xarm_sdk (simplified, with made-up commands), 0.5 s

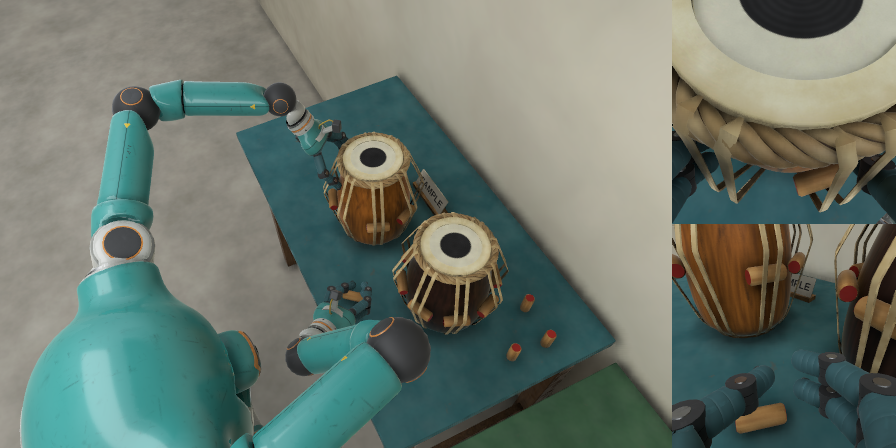R 456 90 868, 79 49 -37, 55 -83 7, 12, tips 0 -15 145, 12 14 146, -12 14 146. L 570 349 966, 40 -38 -83, -70 -71 -1, 88, tips 0 52 146, 12 -51 146, -12 -55 146. Base. Camera 204 -412 1919, 23 53 -81, 87 -49 -7
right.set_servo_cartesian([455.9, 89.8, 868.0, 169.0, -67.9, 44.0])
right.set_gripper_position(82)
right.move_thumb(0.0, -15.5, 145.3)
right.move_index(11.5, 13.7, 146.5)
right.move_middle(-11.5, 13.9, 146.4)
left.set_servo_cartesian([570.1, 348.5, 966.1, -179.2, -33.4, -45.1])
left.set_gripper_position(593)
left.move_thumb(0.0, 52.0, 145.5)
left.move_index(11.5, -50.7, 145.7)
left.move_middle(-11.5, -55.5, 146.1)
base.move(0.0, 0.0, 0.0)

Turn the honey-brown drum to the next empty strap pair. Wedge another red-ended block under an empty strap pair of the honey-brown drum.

right.set_servo_cartesian([455.5, 89.7, 868.1, 169.0, -67.9, 44.0])
right.set_gripper_position(85)
right.move_thumb(0.0, -15.0, 145.4)
right.move_index(11.5, 14.0, 146.6)
right.move_middle(-11.5, 14.3, 146.4)
left.set_servo_cartesian([568.9, 348.1, 966.1, -179.8, -33.2, -48.3])
left.set_gripper_position(493)
left.move_thumb(0.0, 34.6, 145.0)
left.move_index(11.5, -30.1, 144.7)
left.move_middle(-11.5, -34.7, 146.1)
